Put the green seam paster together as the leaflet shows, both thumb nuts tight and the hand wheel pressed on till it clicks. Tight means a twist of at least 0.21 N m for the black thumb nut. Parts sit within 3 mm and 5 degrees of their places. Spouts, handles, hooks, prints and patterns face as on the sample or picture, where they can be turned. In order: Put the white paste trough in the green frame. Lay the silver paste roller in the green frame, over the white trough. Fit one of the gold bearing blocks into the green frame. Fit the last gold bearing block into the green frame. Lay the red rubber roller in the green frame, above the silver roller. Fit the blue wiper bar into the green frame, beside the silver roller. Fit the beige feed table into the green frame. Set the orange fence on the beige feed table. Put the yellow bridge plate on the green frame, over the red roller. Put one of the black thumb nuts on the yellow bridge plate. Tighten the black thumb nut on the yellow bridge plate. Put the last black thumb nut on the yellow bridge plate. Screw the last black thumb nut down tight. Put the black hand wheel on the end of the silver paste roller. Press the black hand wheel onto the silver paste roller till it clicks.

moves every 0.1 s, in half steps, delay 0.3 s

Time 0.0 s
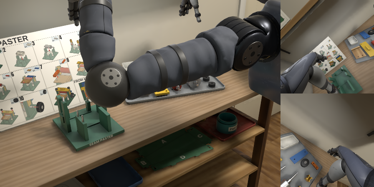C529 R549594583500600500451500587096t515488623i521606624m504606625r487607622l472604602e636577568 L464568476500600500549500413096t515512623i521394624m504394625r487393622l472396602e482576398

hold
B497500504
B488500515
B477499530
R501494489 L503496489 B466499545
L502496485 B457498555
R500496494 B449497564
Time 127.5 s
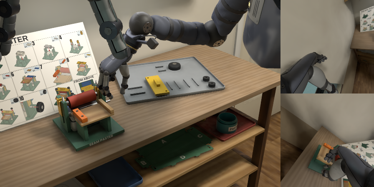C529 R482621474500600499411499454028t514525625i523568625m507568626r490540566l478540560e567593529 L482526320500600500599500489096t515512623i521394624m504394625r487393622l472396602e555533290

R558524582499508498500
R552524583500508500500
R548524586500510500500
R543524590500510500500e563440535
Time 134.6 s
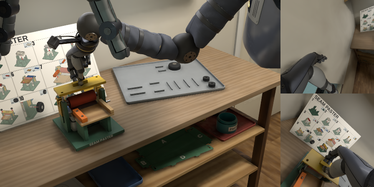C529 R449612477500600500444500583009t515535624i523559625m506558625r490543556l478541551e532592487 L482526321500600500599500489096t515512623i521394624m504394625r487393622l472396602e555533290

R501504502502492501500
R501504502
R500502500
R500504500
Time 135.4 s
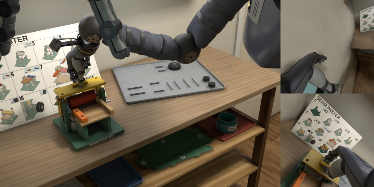C529 R448614477500600501441499581009t515535624i523559625m506558625r490543556l478541551e533593488 L482526320500600500599500489096t515512623i521394624m504394625r487393622l472396602e555533290

R500508500
R501508502
R501508502
R501506502
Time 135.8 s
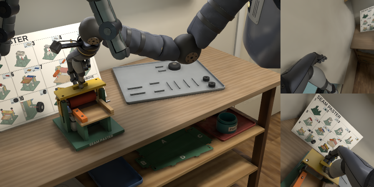C529 R449615477500600501441499581009t515535624i523559625m506558625r490543556l478541551e533593489 L482526320500600500599500489096t515512623i521394624m504394625r487393622l472396602e555533290

R500504500
R502504499
hold
hold
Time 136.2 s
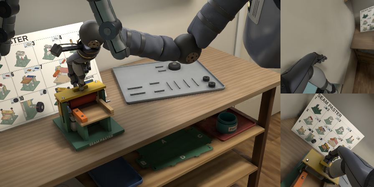C529 R448617477500600501441499581009t515535624i523558625m507558625r490543556l478541551e534593489 L482526320500600500599500489096t515512623i521394624m504394625r487393622l472396602e555533290

R501502502t501519493i499490496m499491496
Rt500507498i500496499m500496499
Rt500499500i500501500m500501500
Rt500498500i499502500m500502500
R500502500t500497500i499503500m500503500
Rt500496500i500504500m500504500
Rt500495500i500504500m500505500r500498503l501498502
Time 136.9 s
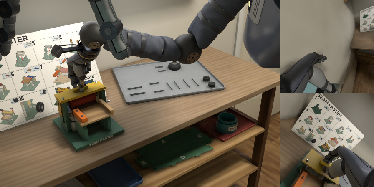C529 R449617477499600501441499581011t515533624i524559625m507559626r490543556l478541551e534593489 L482526320500600500599500489096t515512623i521394624m504394625r487393622l472396602e555533290

Rt499495500r500498506l501498506
Ri500501500r500499505l500499504
Ri501501500r500500503l500499503
R500500500t500497501r500500502l500500502
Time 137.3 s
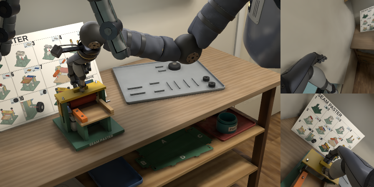C529 R449617477500600501441499581019t515530624i523564625m507564626r490541557l478540552e534593489 L482526320500600500599500489096t515512623i521394624m504394625r487393622l472396602e555533290

R500486500r500500502
R500472500t500498501r500500502l501500502
R500470500t500502500r500500502
R500476500r500500502l500500502
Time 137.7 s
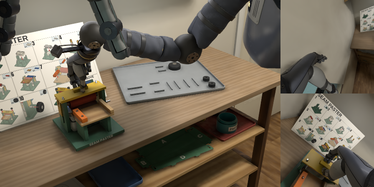C529 R449617477500600501441499581023t515527624i524565625m506565626r490541562l478539557e534593489 L482526320500600500599500489096t515512623i521394624m504394625r487393622l472396602e555533290

Rr500500502
R500496500l500500501
Rt500501500
hold
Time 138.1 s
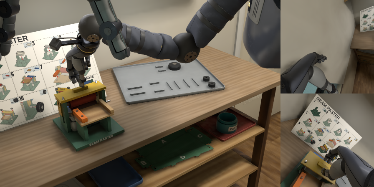C529 R449611477499600501441499581022t515528625i524565625m506565626r490541565l478539559e532592489 L482526320500600500599500489096t515512623i521394624m504394625r487393622l472396602e555533290

R502498501500498500500t500497500i500503500m500503500
R509494510500494500500t500489500i500511500m500511500
R519492524500490500500
R535498544498480501500
R549506559498472501500
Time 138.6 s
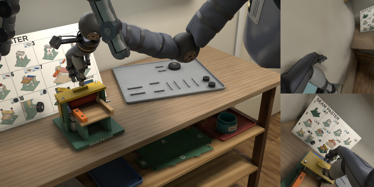C529 R449611478499600501440499580029t515525625i524569625m507569626r490541566l478539560e533593490 L482526320500600500599500489096t515512623i521394624m504394625r487393622l472396602e555533290

R559514573500468500500
R562518576500464500500e585514593
R564520576500462500500
R566518575500462500500
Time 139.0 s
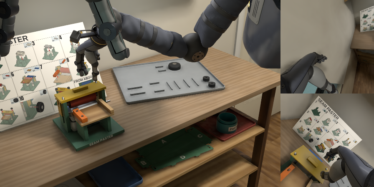C529 R461612492499600501423499564043t515518625i524576625m507576626r490541566l478539560e545598503 L482526321500600500599500489096t515512623i521394624m504394625r487393622l472396602e555533290

R569518570500464500500
R572518565499464498500
R573518563499464498500
R575518562500462500500
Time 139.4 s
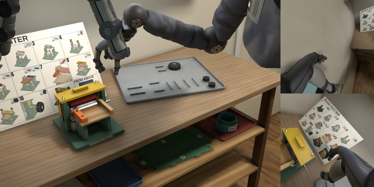C529 R473616506499600501410499543043t515518625i524576625m507576626r490541566l478539560e567597523 L482526321500600500599500489096t515512623i521394624m504394625r487393622l472396602e555533290

R577518560498462501500
R578518557498464499500
R579518553499464498500
R580518549500464500500
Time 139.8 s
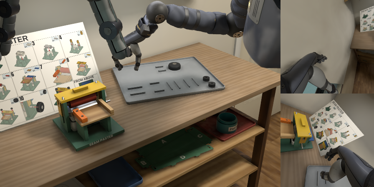C529 R492620521499600500401499512043t515518625i524576625m507576626r490541566l478539560e590586540 L482526321500600500599500489096t515512623i521394624m504394625r487393622l472396602e555533290

R583520546500464500500
R586520543499462498500
R588520542499462498500e561424510
R586520541500464500500e565472480
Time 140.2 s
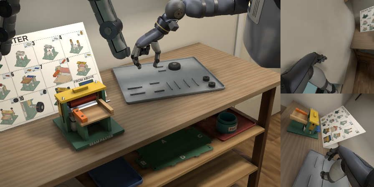C529 R507624531499600500401499488043t515518625i524576625m507576626r490541566l478539560e609566550 L482526321500600500599500489096t515512623i521394624m504394625r487393622l472396602e555533290

R589520538500464500500e568514454
R592518535499462498500e564542437
R595518530499460498500e555552429
R596520524500460500500e542548433
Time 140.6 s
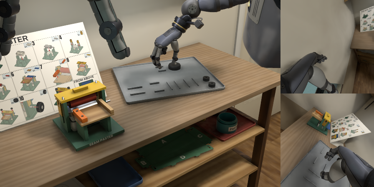C529 R526628540499600500408499462043t515518625i524576625m507576626r490541566l478539560e623558547 L482526321500600500599500489096t515512623i521394624m504394625r487393622l472396602e555533290

R598522523499462498500e532534443
R595522522501462498500e524520458
R586528520501464498500e516506477
R573536517499470498500e508510483
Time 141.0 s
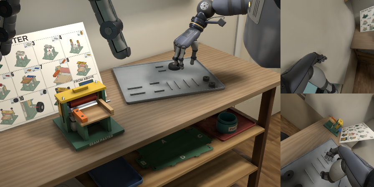C529 R547632546499600500422499437043t515518625i524576625m507576626r490541566l478539560e634568532 L482526320500600500599500489096t515512623i521394624m504394625r487393622l472396602e555533290

R546538510499482498500e497522482
R520534505499492498500e492524486
R506530500
R501526498
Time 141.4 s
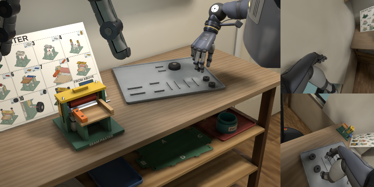C529 R562639550499600500437499423044t515518625i524576625m507576626r490541566l478539560e636571527 L482526321500600500599500489096t515512623i521394624m504394625r487393622l472396602e555533290

R499516498
hold
R500502500
hold
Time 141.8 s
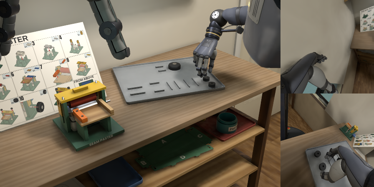C529 R563644550500600499438500422043t515518625i524576625m507576626r490541566l478539560e634573526 L482526321500600500599500489096t515512623i521394624m504394625r487393622l472396602e555533290

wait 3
R501504502
R501508502500498500500
R500510500
R500510500
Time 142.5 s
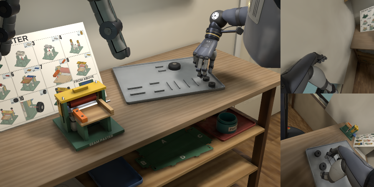C529 R563644550500600500438500422044t515518625i524576625m507576626r490541566l478539560e634574526 L482526321500600500599500489096t515512623i521394624m504394625r487393622l472396602e555533290

R500510500
R500510500
R500512500
R500512500
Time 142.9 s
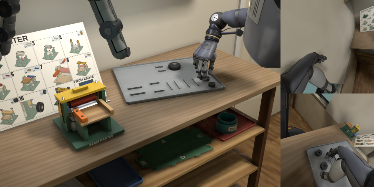C529 R563646550500600500438500421043t515518625i524576625m507576626r490541566l478539560e633575526 L482526321500600500599500489096t515512623i521394624m504394625r487393622l472396602e555533290

hold
R500502500
hold
hold
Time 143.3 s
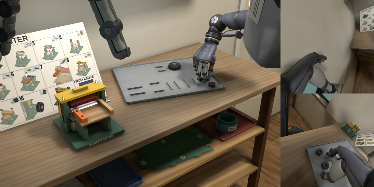C529 R563649550500600500438500421043t515518625i524576625m507576626r490541566l478539560e633575526 L482526321500600500599500489096t515512623i521394624m504394625r487393622l472396602e555533290

Rt500504500i500497500m500497500
Rt500506500i500495500m500494500
Rt500506500i500495500
Rt500505500i500495500m500494500
Rt500505500i500495500m500494500
Rt500505500i500495500m500494500
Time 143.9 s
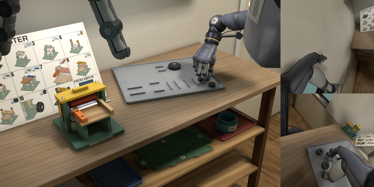C529 R563649550500600500438500421034t515523625i524572625m506571626r490541566l478539560e633575526 L482526321500600500599500489096t515512623i521394624m504394625r487393622l472396602e555533290

Rt500505500i500495500m500494500
Rt500505500i500495500m500494500
Rt500500499i500495500m500499499
Ri500494500
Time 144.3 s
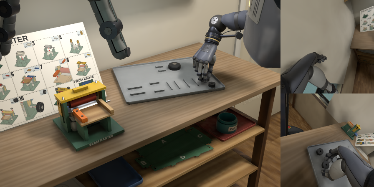C529 R563649550500600500438500421023t515527625i524566625m507565626r490541566l478539560e633575526 L482526321500600500599500489096t515512623i521394624m504394625r487393622l472396602e555533290

Rt500507498i499499499m500496498
Rt501513498i499498499m500494499r500500498l501500498
Rt501512498i499499499r500500497
R490488492i499497499m499494498l501500497
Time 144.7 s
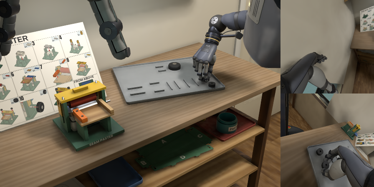C529 R563649550500600500438500421022t515526624i524562626m507564625r490541566l478539560e633575526 L482526320500600500599500489096t515512623i521394624m504394625r487393622l472396602e555533290

R477476484500498500500i499496499r500500497
R455470471500496500500m499493497r500500497l501500497
R436470455500494500500
R424470448500494500500r500500497l500500498
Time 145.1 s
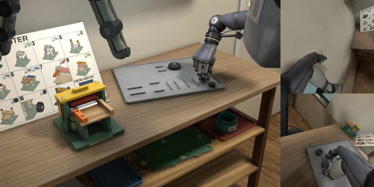C529 R562647549500600500438500421020t515528625i524563625m506564626r490541563l479539557e633575527 L482526321500600500599500489096t515512623i521394624m504394625r487393622l472396602e555533290

R419470445500494500500l500500498
R416470444500492500500
R418470444501492502500t500510498r500501498l500501498
R419470445499492502500
